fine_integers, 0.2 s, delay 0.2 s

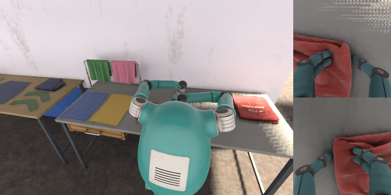R 307 36 829, 0 16 -99, 1 99 16, 54, tips 0 -36 146, 12 35 147, -12 35 147. L 507 55 828, -1 16 -99, 7 -98 -16, 54, tips 0 36 145, 12 -35 147, -12 -35 146. Base. Camera -614 -65 1683, 78 28 -55, 30 -95 -6
30677,3633,82894,-128,-31286,-2525,5438,0,-3650,14567,1151,3488,14667,-1152,3509,14672,50717,5520,82775,-29799,-1113,83,5400,0,3614,14545,1151,-3490,14667,-1152,-3503,14646,0,0,0

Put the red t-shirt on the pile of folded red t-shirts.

30645,3668,82627,-119,-31280,-2536,5453,0,-3633,14573,1152,3489,14673,-1151,3487,14676,50707,5619,82475,-29803,-1139,49,5497,0,3629,14549,1151,-3589,14667,-1152,-3481,14651,-1,-1,0
